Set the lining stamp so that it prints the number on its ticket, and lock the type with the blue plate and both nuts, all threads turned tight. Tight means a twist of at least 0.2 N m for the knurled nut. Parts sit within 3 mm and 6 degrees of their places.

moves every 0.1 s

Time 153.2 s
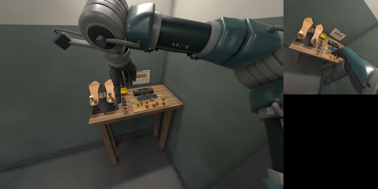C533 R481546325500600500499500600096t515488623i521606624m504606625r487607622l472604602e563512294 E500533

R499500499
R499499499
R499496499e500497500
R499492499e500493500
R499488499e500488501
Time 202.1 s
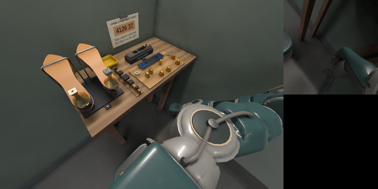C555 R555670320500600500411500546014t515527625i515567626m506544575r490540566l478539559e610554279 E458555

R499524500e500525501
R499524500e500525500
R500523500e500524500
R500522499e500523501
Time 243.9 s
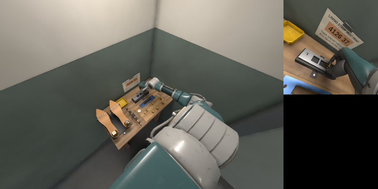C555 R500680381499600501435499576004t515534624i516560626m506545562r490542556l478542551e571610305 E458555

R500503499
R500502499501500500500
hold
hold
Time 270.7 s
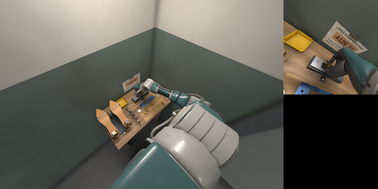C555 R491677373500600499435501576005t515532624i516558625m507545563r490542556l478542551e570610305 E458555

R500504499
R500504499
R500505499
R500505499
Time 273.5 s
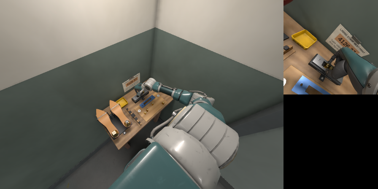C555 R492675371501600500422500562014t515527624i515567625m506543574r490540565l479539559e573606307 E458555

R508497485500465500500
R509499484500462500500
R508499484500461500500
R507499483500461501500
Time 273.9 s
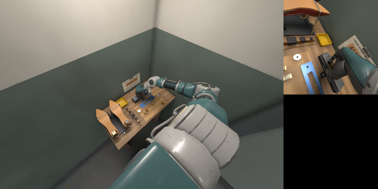C555 R496675365501600500401501513014t515527624i515567625m506544574r490540566l479539559e576596313 E458555

R508498483500461501500
R508498483500461500500
R508499483500461500500
R507500483499460500500
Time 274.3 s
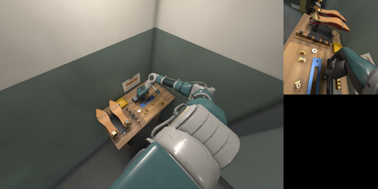C555 R499675358500600500409500459014t515527624i515567625m506544574r490540566l479539559e573598315 E458555

R508500483500460500500
R508499483500461499500
R509500482500461499500
R509499483500461499500
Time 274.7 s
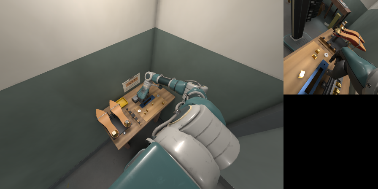C555 R503675352500600500445500417014t515527624i515567625m506544574r490540566l479539559e566599319 E458555

R509500483500461499500
R508499484500461499500
R508499484500462500500
R508499483500462500500
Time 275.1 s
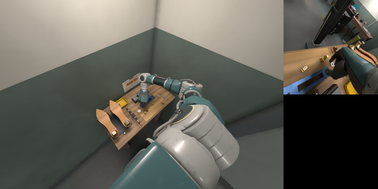C555 R507675345499600500497500400014t515527624i515567625m506544574r490540566l479539559e562599321 E458555

R508500482500461499500
R508500483500462499500
R507501485500466499500
R506503488500472500500
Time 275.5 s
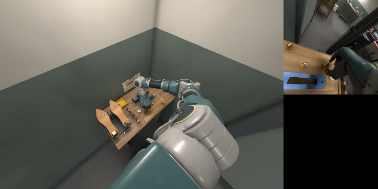C555 R510675340500600500547500412014t515527624i515567625m506544574r490540566l479539559e560599323 E458555

R504508491500482500500
R502513495500491500500
R501513497
R500510499
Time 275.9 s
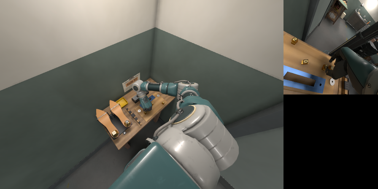C555 R511680338500600500558500418014t515527624i515567625m506544574r490540566l479539559e559601322 E458555

R500505499
hold
hold
R501500498
R501500497
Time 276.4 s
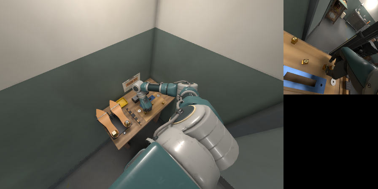C555 R511681338500600500557500418014t515527624i515567625m506544574r490540566l479539559e558601322 E458555

R501503497
R500506497
R500509498
R500510498
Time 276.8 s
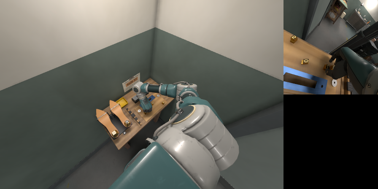C555 R511684337500600500557500418014t515527624i515567625m506544574r490540566l479539559e558602322 E458555

R500509498
R500507499t500502500i500498500
Rt500505500i500495500
hold
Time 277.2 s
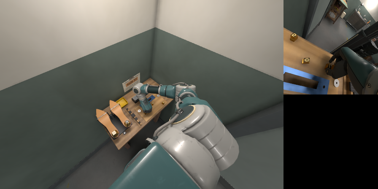C555 R511687337500600500557500418010t515530624i515564625m506544574r490540566l479539559e557603321 E458555

Rt500504500i500495500
Rt500504500i500495500
Rt500504500i501495500
Rt500501500i500498500
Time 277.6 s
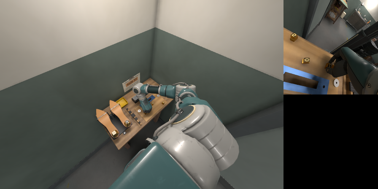C555 R511687337500600500557500418005t515532625i516561626m506544574r490540566l479539559e557603321 E458555

Rt501504498i501495498m500500499r500500499
Rt501509497i501490497m500500497r500500497l500500497
Rt501512496i502489496l501500497
Rm500500497r500500497
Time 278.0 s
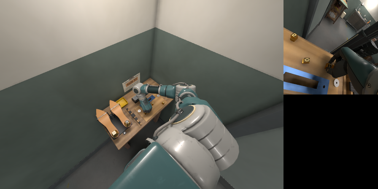C555 R511687337500600500557500418004t515533624i516559625m506544572r490540563l479539557e557603321 E458555

R500495498m500500497r500500497l501501498
R500490498m500500497l501500498
R500481499500501500500m500500497r500500497l500500498
R499475500500504499500
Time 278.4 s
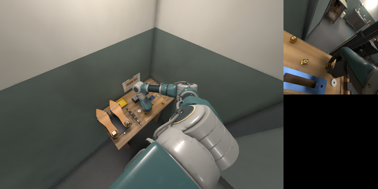C555 R511681337500600500557500418003t515533624i516559625m506544568r490540560l479540554e558602322 E458555

R497472503500511500500m500500497r500501497l500500498
R494475506500520500500
R493483510500529500500i501489496m500500497r500501498l500501498
R491491512500535500500
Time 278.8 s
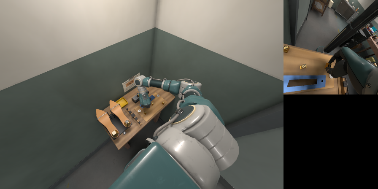C555 R508673341500600500528500404004t515533624i516559625m506544565r490541557l479540552e561599323 E458555

R491497513500537500500m500501498r500501499
R491499513500537500500e506498498
R491499513500538501500r499501499l500501499
R491498514501538501500
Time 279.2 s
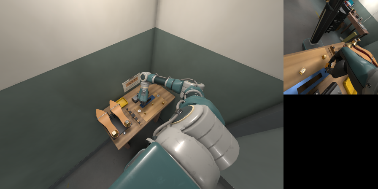C555 R504672347500600500474500403004t515533624i516559625m506545563r490542556l478541551e563598321 E458555

R491499513501537500500
R490500513500537500500
R490499513500538501500
R491499513501538501500
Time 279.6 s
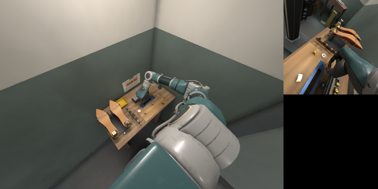C555 R500673353500600499428500431004t515533624i516559625m506545563r490542556l478542551e568598318 E458555

R491499513501538500500
R490499513501537500500
R490499513501537500500
R491499513501538500500
